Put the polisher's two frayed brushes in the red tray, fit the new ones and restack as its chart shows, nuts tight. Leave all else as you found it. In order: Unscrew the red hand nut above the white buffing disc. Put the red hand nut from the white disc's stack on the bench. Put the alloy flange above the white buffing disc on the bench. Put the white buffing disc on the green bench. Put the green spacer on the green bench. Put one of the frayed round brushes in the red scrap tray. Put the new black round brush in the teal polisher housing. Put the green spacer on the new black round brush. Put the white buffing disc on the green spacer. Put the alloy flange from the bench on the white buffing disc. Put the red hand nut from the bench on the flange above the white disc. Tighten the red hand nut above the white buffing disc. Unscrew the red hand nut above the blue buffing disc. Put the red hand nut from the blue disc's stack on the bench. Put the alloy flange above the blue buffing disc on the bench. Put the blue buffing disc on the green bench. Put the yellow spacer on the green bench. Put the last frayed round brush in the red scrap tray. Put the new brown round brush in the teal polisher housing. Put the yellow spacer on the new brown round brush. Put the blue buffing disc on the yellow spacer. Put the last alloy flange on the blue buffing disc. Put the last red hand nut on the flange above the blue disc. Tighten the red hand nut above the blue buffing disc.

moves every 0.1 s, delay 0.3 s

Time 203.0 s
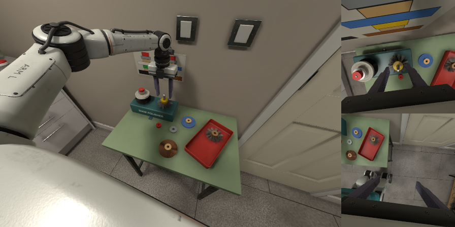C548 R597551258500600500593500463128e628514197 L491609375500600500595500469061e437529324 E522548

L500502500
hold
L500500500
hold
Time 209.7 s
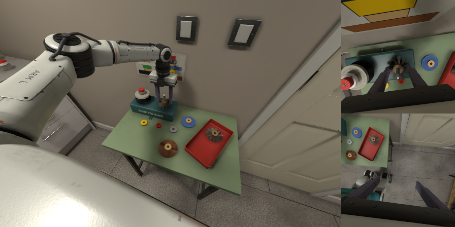C548 R597551258500600500593500463128e628514197 L492617375500600500595500469061e438534324 E522548

L500500500500500500460
L500500500500500500460
L500500500500500500460
L500500500500500500467
hold
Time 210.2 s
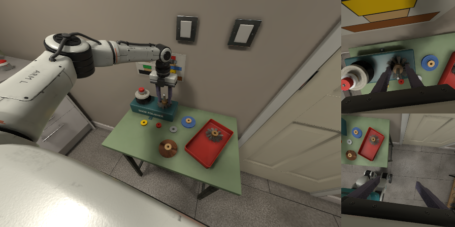C548 R597551258500600500593500463128e628514197 L492617375500600500595500469050e438534324 E522548

L500498500
L500492500
L500484500
L500475500
L500468499
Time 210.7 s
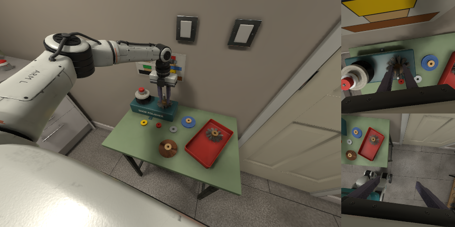C548 R597551258500600500593500463128e628514197 L492617375500600500595500469032e438534324 E522548

L500464500e500481497
L500465499
L504470495
L508477489
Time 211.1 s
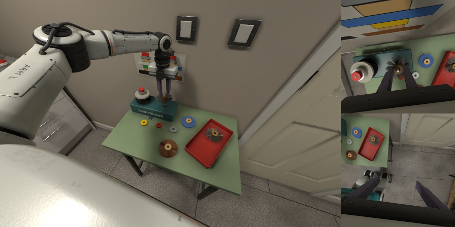C548 R597551258500600500593500463128e628514197 L492605375500600500595500469032e437530324 E522548

L518488476
L527497465
L532505459e506493498
L533509458e511494499
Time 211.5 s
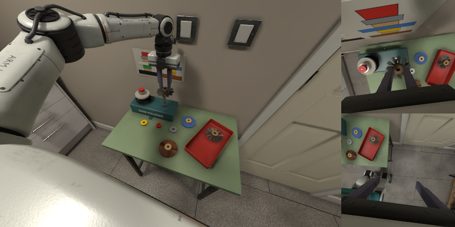C548 R597551258500600500593500463128e628514197 L494593371500600500595500469032e437523322 E522548

L532512459e513498500
L532514459e516500500
L532517459e519502500
L532519460e522503500
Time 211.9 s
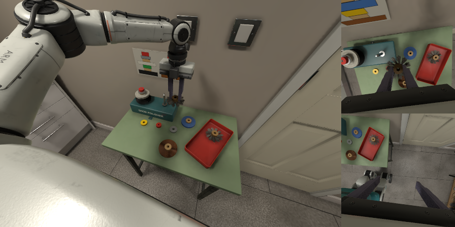C548 R597551258500600500593500463128e628514197 L508596354499600501595501469032e440520322 E522548

L531520461e524503499
L530522461
L529524462
L529526463
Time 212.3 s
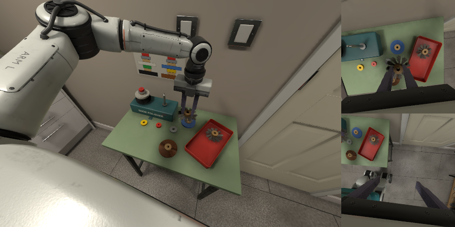C548 R597551259500600500593500463128e628514197 L522603336499600500595501469032e449521322 E522548

L527531466
L524535470
L516539480e521519496
L508540489e514518497
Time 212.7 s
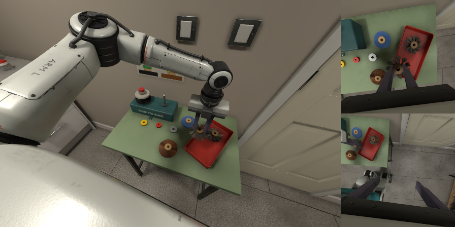C548 R597551258500600500593500463128e628514197 L535614320499600500595501469032e461524321 E522548

L503533496
L501522499
L500513500
L500507500
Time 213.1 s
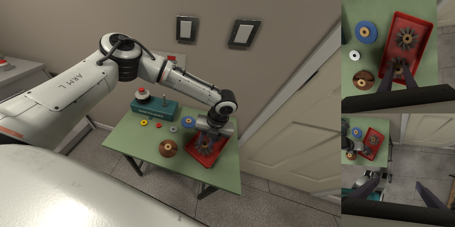C548 R597551259500600500593500463128e628514197 L541631312500600500595500469032e472533319 E522548

hold
L500501500
hold
hold
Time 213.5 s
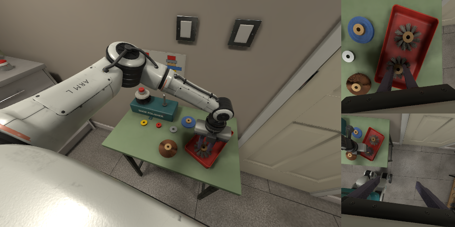C548 R597551258500600500593500463128e628514197 L541636312500600500595500469032e473537319 E522548

L500500500500500500529
hold
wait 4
L500496500
L500488500
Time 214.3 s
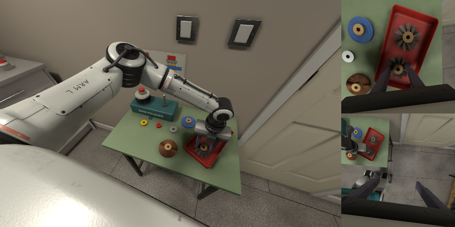C548 R597551258500600500593500463128e628514197 L541636312500600500595500469061e473537319 E522548

L495481500
L486478501
L471480501
L457484501e459480509
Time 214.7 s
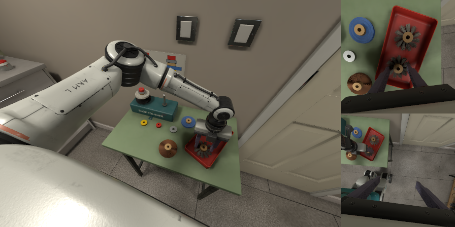C548 R597551258500600500593500463128e628514197 L541634312500600500595500469061e473536319 E522548

L448489501e454481507
L444495502e449486505
L444500502
L446505501
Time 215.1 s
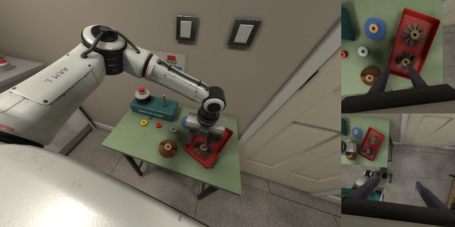C548 R597551258500600500593500463128e628514197 L529626312500600500595500469061e460529322 E522548

L456509500
L473512500
L487511501
L495507500
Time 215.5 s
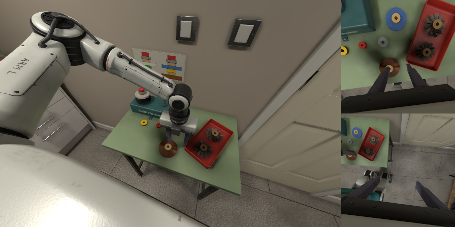C548 R597551258500600500593500463128e628514197 L505625313501600500595499469061e438525323 E522548

L499503500
hold
hold
hold
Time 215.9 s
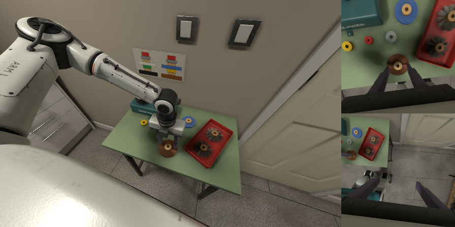C548 R597551258500600500593500463128e628514197 L498629313500600500595500469061e431527322 E522548

L500507500
L500514500e506503501
L500517500e505506502
L500515500e504508502
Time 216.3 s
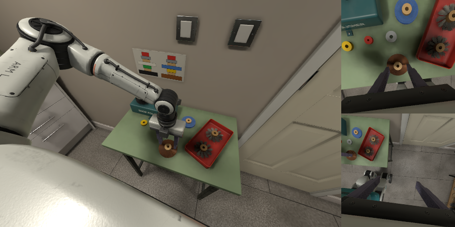C548 R597551258500600500593500463128e628514197 L498630313500600500595500469061e432527323 E522548

L500511500
L500506500
hold
hold
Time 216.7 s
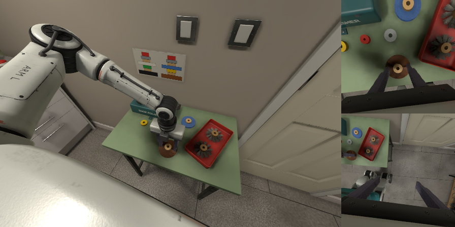C548 R597551259500600500593500463128e628514197 L498637313500600500595500469061e434530323 E522548

L500500500500500500460
L500500500500500500460
L500500500500500500460
hold
L500500500500500500460
L500500500500500500490
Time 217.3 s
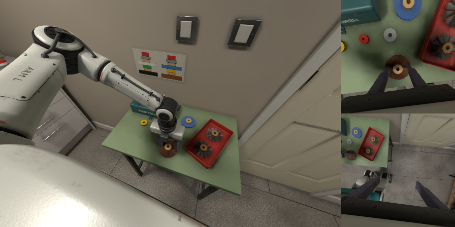C548 R597551258500600500593500463128e628514197 L498637313500600500595500469061e434531323 E522548

L500499500500500500490
L500492500500501500490
L500484502500504500500
L499472509500506500500
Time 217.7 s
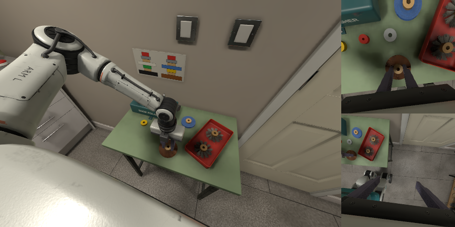C548 R597551258500600500593500463128e628514197 L498637313500600500595500469032e434531323 E522548

L498462518500507500500
L497458526500508500500
L497460532500509500500e487482493
L497463536500509500500
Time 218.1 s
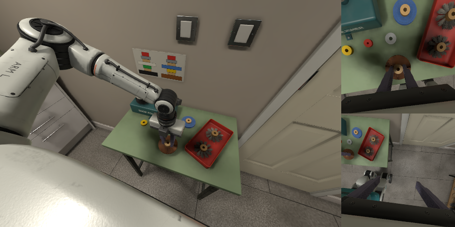C548 R597551258500600500593500463128e628514197 L497628316500600500593500463032e432527323 E522548

L497466539500508501500
L496468541500508501500
L496470543501509500500
L496472544501509500500
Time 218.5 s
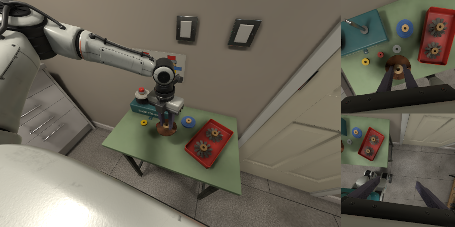C548 R597551258500600500593500463128e628514197 L496613328501600500588499453032e425520320 E522548

L496474546501508500500e509496501
L496478547501508500500e514497502
L495481548501509500500e517499503
L495488547501509500500
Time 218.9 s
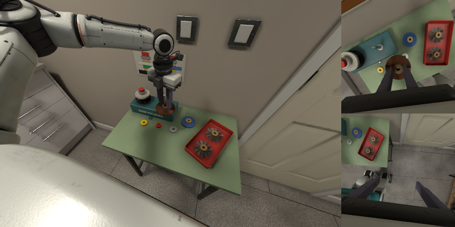C548 R597551258500600500593500463128e628514197 L494598349500600500580500441032e425519319 E522548

L496496542501508500500
L498506529501507501500
L499511515501505501500
L499508506
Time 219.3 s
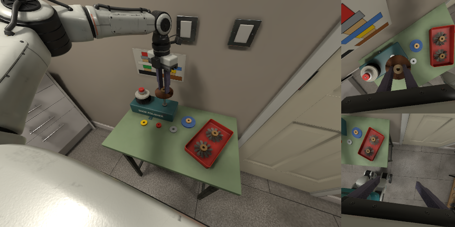C548 R597551258500600500593500463128e628514197 L492591369501600499572499431032e433519321 E522548

hold
hold
hold
L501506499
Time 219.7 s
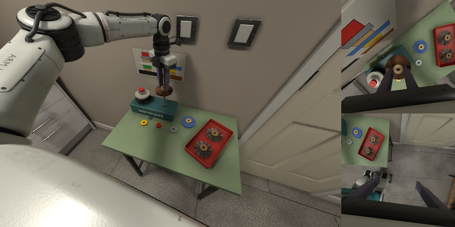C548 R597551258500600500593500463128e628514197 L491594375500600500568500427032e438522322 E522548

L501512499
L500517500500499500500
L500518501
L500517500
L500514500500499500500
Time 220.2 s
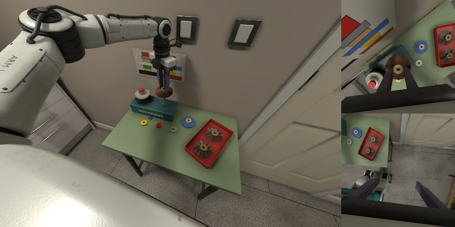C548 R597551258500600500593500463128e628514197 L491597374500600500568500427032e438524323 E522548

L500509500
L500506500
hold
hold
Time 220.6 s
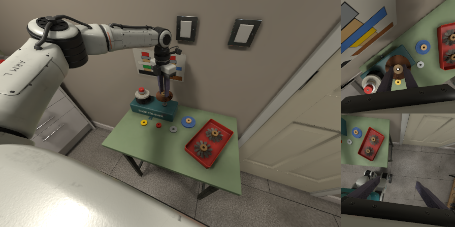C548 R597551258500600500593500463128e628514197 L491604375500600500569500428032e438527323 E522548

hold
hold
L500506500e501500500
L500512500e501502500
L500518500
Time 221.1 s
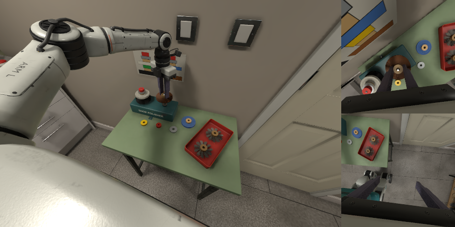C548 R597551258500600500593500463128e628514197 L491606375500600500569500428032e438528323 E522548

L500521500
L500519500
L500514500
L500510500
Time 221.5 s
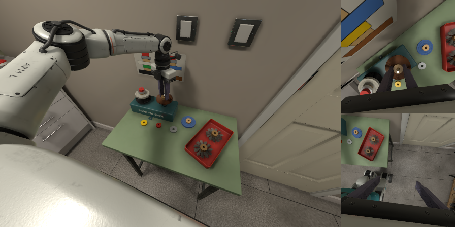C548 R597551258500600500593500463128e628514197 L491610375500600500569500428032e438529324 E522548

L500506500
hold
hold
L500500500500500500529
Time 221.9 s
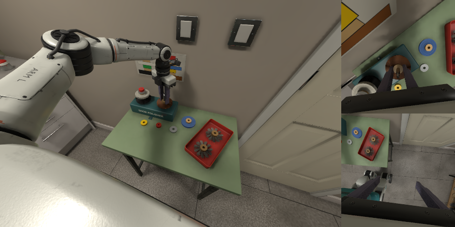C548 R597551258500600500593500463128e628514197 L491616375500600500569500428032e439533324 E522548

hold
hold
hold
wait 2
L500499500
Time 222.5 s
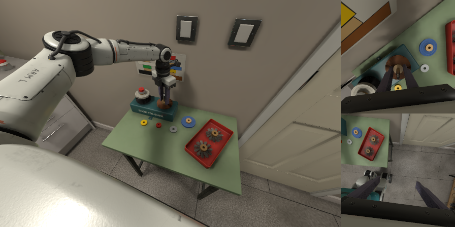C548 R597551258500600500593500463128e628514197 L491617375500600500569500428045e439533324 E522548

L500493500500498500500
L500484500500496500500
L500472500500494500500
L500463500500493500500e498479496
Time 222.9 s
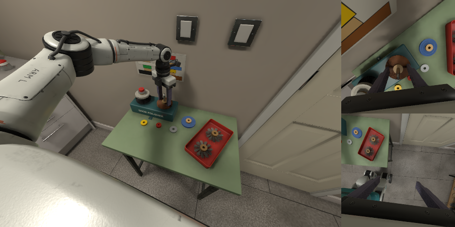C548 R597551258500600500593500463128e628514197 L491617375500600500570500428061e439533324 E522548

L497462498500492500500
L494467495500492500500
L481479487500492500500
L469491479500492500500
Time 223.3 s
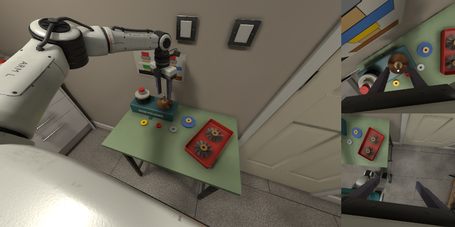C548 R597551258500600500593500463128e628514197 L491604375500600500576500435061e438527323 E522548

L462505474499492500500
L461516472499492500500e454501486
L463527474499492500500e459505486
L468534477499492500500
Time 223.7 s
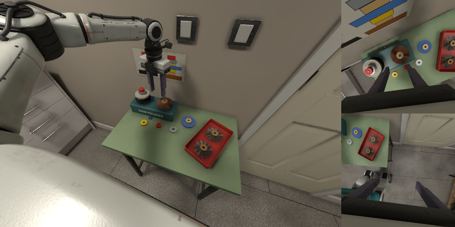C548 R597551258500600500593500463128e628514197 L482597368500600501583500445061e427521320 E522548

L473541481499492500500
L479545485500492500500
L485547490500492500500
L491545494500492500500
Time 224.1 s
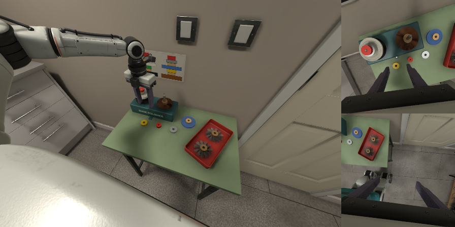C548 R597551259500600500593500463128e628514197 L467609357500600500590500456061e409524314 E522548

L495535497500494500500
L498522499500496500500
L500511500500498500500
hold
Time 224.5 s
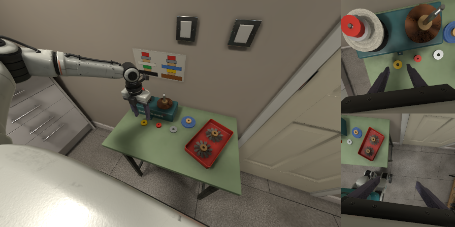C548 R597551258500600500593500463128e628514197 L461629353500600500594500467061e404532313 E522548

L500501500
hold
hold
L501507500
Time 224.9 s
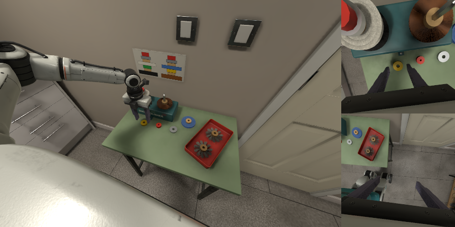C548 R597551258500600500593500463128e628514197 L461633353500600500595500469061e404535314 E522548

L500514500
L500517500
L500515500
L500510500
L500506500
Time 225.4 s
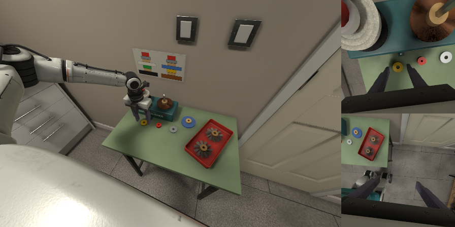C548 R597551258500600500593500463128e628514197 L461636353500600500595500469061e405536314 E522548

hold
hold
L500500500500500500460
L500500500500500500460
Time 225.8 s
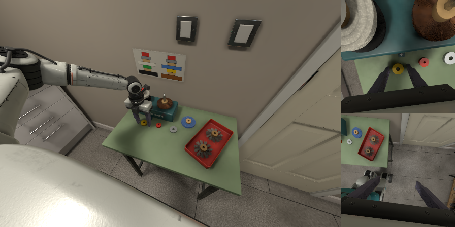C548 R597551258500600500593500463128e628514197 L461641353500600500595500469061e406538315 E522548

L500500500500500500460
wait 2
L500500500500500500460
L500500500500500500490
L500500500500500500490
L500499500500500500490
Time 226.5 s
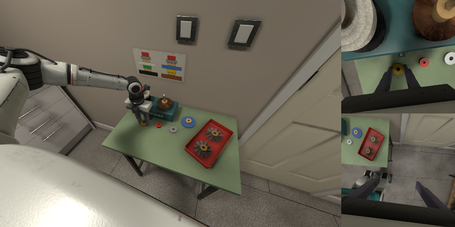C548 R597551258500600500593500463128e628514197 L461641353500600500595500469038e406538315 E522548

L500493500
L500485501
L502472502
L505461503
L509455506
L513454509
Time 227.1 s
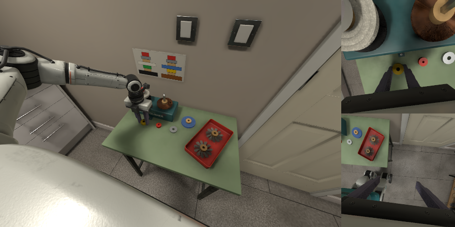C548 R597551258500600500593500463128e628514197 L461638353500600500595500469038e405537314 E522548

L518455513
L522458515e520482507
L525462517e527482509
L528464520
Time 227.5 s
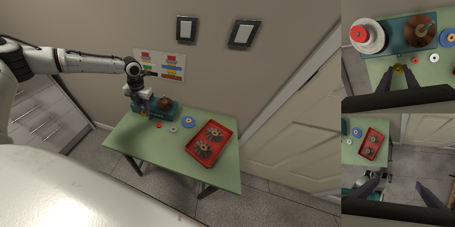C548 R597551258500600500593500463128e628514197 L465620356500600500595500469038e405531314 E522548

L532469522
L534475524
L533486523
L530496521
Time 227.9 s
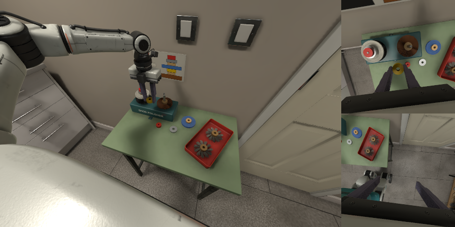C548 R597551258500600500593500463128e628514197 L475602363500600500595500469038e416524318 E522548

L519505514
L509510507
L502508503
hold
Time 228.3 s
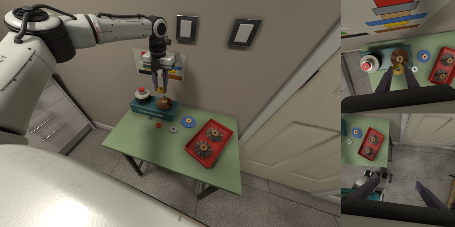C548 R597551258500600500593500463128e628514197 L489595373500600499595500469038e434523322 E522548

hold
hold
hold
hold
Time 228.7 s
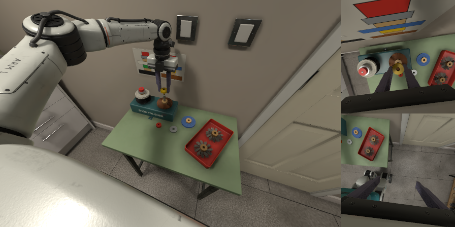C548 R597551258500600500593500463128e628514197 L492598375500600500595500469038e437525323 E522548

L500500501
hold
L500500500
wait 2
L500505500e501499500
L499512499e499500500
L500518499
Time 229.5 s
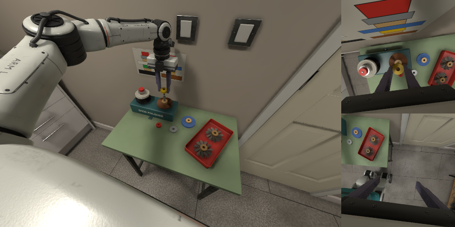C548 R597551258500600500593500463128e628514197 L491598375500600500595500469038e437525323 E522548

L500522499
L500523500
L500522500
L500519500
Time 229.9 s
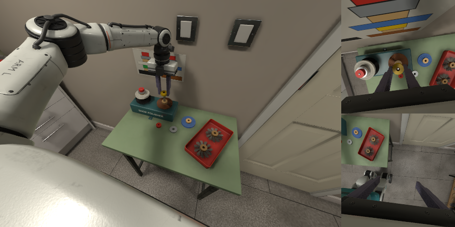C548 R597551259500600500593500463128e628514197 L491603375500600500595500469038e437526323 E522548

L500515500
L500509500
L500506500
hold
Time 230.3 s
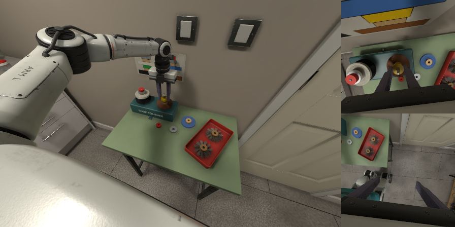C548 R597551258500600500593500463128e628514197 L491613375500600500595500469038e437531324 E522548

hold
hold
L500500500500500500523
hold
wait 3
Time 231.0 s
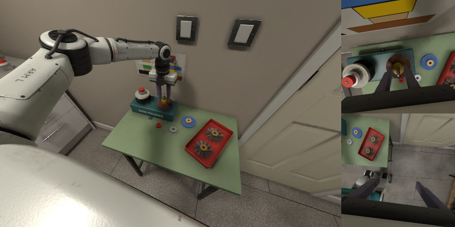C548 R597551258500600500593500463128e628514197 L491615375500600500595500469038e437532324 E522548

hold
L500496500
L500490500
L500479500
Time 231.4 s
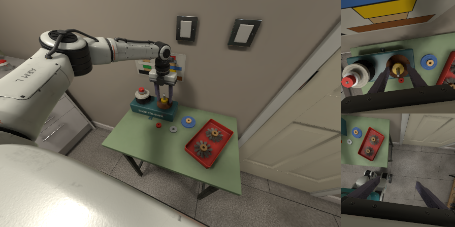C548 R597551258500600500593500463128e628514197 L491615375500600500595500469061e437532324 E522548

L500468500
L502464499e502480497
L506467497e505482497
L516476491
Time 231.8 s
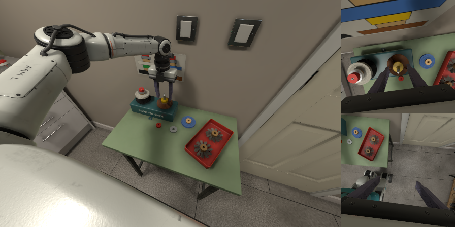C548 R597551258500600500593500463128e628514197 L491610375500600500595500469061e437531324 E522548

L529489484
L538502480
L541513478
L540522478e527505500
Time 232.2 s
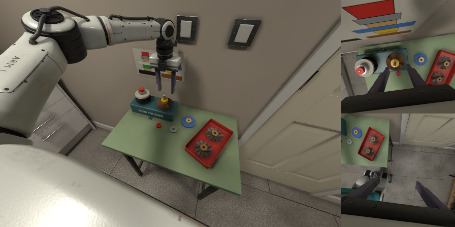C548 R597551258500600500593500463128e628514197 L495597373500600500595500469061e439524323 E522548

L537529480
L534533482
L529538484
L523541488
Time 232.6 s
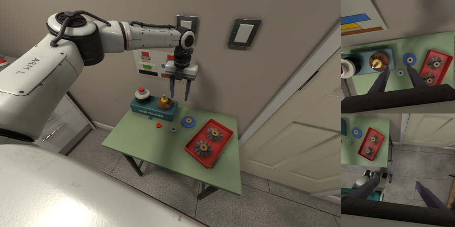C548 R597551258500600500593500463128e628514197 L514603363500600500595500469061e449525323 E522548

L516543492
L510537495e512518498
L505526498
L502514499
